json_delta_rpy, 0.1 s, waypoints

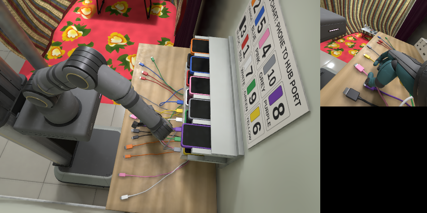R 374 34 34, -45 2 -89, 4 100 1, 13, tips 14 21 90, 14 58 92, 5 36 62. Base. Camera 459 -325 832, -1 46 -89, 99 10 4

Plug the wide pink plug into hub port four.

{"arm": {"position": {"x": -19.6, "y": -0.9, "z": -9.1}, "rotation": {"roll": 0.9, "pitch": 3.3, "yaw": 7.1}, "grip": 0.18, "thumb": {"thumb_x": 0.0, "thumb_y": -0.4, "thumb_z": -0.1}, "index": {"index_x": -0.4, "index_y": 0.8, "index_z": 0.5}, "middle": {"middle_x": 0.0, "middle_y": 0.1, "middle_z": 0.0}}, "base": {"forward": 0.9, "left": 0.3, "turn_left": 0.0}}
